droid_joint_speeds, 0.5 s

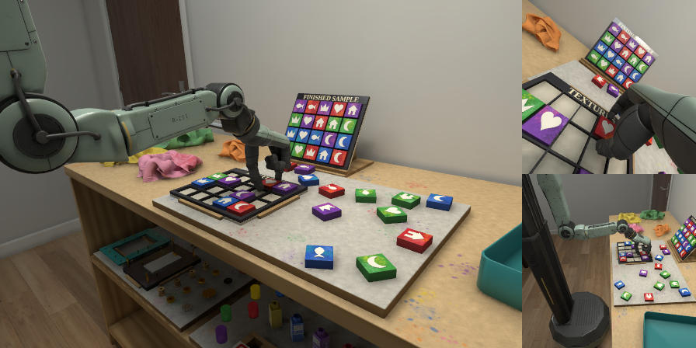R joints 0 -4 100 -1 -53 1, 582 13 48, 10 0 -99, 99 -2 10, 31, tips 19 21 149, 20 90 150, 8 52 83, -13 49 74. Torso joints 798. Base. Camera -26 -542 348, 68 65 -33, 68 -73 -5

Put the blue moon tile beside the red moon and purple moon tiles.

[0.07, 0.04, 0.11, 0.05, -0.16, -0.10, 0.71, 0.000, -0.002, 0.000, 0.000, 0.004, 0.000, 0.000, 0.000, 0.006, 0.000, -0.001, 0.006, 0.000, 0.000, 0.000, 0.000]
